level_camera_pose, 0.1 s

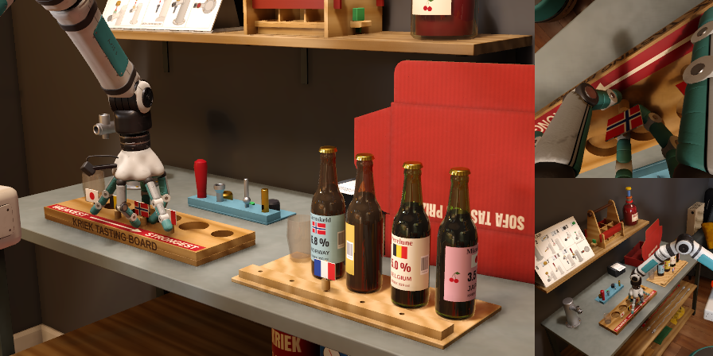R -265 464 1553, 3 100 3, 63 -4 78, 20, tips 0 -18 146, 108 -35 133, 11 15 146, -11 15 146, -112 -36 130. Camera 510, -1 24 97, 100 2 0
R434616638503600503563496578020t500500500i500500500m500500500r500500500l500500500

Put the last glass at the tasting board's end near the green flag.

Rt500499500i504499496m500499500r499501499l498500498
